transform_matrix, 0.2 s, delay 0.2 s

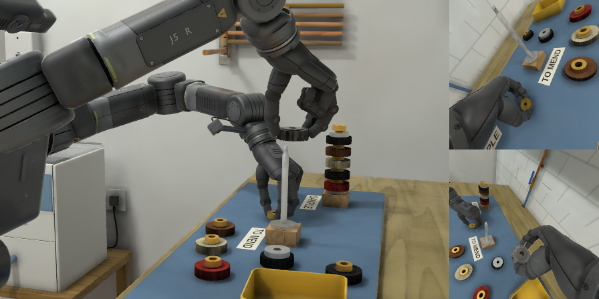R 633 -45 1112, -17 22 -96, 78 62 0, 42, tips 16 18 124, 24 75 126, 7 75 125, -10 43 56, -22 42 51. L 555 245 897, 0 0 -100, -81 59 0, 21, tips 14 -28 124, 23 -65 125, 6 -64 125, -10 -43 56, -22 -42 51. Camera 766 -897 1233, -26 95 -18, 96 27 1
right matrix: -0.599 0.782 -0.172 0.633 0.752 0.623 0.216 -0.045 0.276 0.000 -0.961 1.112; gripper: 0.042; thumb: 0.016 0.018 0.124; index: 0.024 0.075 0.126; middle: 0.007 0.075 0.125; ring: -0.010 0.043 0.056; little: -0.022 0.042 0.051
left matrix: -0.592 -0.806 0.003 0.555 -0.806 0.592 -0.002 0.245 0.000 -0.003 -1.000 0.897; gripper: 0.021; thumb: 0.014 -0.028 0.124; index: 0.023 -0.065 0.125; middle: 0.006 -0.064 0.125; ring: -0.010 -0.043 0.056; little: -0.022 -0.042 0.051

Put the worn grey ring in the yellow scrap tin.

right matrix: -0.599 0.782 -0.174 0.654 0.752 0.623 0.213 -0.138 0.275 -0.003 -0.962 1.103; gripper: 0.027; thumb: 0.017 0.032 0.122; index: 0.023 0.067 0.124; middle: 0.006 0.069 0.124; ring: -0.011 0.043 0.056; little: -0.021 0.042 0.051
left matrix: -0.592 -0.806 0.001 0.554 -0.806 0.592 0.000 0.245 -0.001 -0.001 -1.000 0.896; gripper: 0.006; thumb: 0.016 -0.044 0.120; index: 0.022 -0.054 0.121; middle: 0.006 -0.059 0.123; little: -0.021 -0.041 0.051
